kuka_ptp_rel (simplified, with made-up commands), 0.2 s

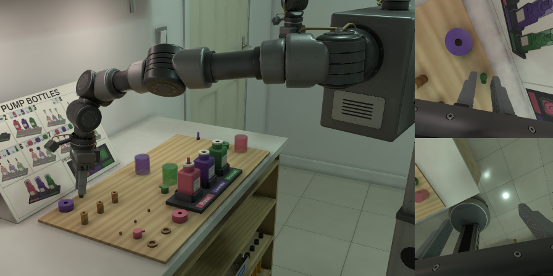R joints 130 40 -122 111 -75 26 156, 488 -311 298, 0 0 -100, 0 -100 0, 110. L joints 86 27 -129 29 -61 25 -12, 658 516 40, 6 12 -99, 91 -42 0, 24. Torso joints 804. Base. Camera -285 1118 595, 59 -72 -36, -77 -63 0

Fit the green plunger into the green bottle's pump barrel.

L: PTP_REL {A1 -0.07, A2 -0.09, A3 -0.14, A4 -0.21, A5 0.02, A6 0.18, A7 -0.02}
L: GRIP(0.0)
